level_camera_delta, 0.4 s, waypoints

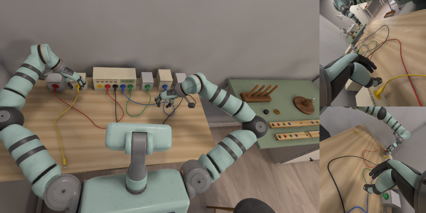R 149 690 482, 0 100 0, -100 0 8, 26, tips 13 20 104, 18 59 105, 4 59 105. L -275 737 568, 0 100 0, -100 0 -2, 26, tips 13 -20 105, 18 -58 105, 3 -59 105. Base. Camera 1653, 16 81 56, 98 -19 0

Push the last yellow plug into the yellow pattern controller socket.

R500500500500500500501t500499500i500501500m500501500 L500504465499551500501t501500500i500500500m501499500 B500500500
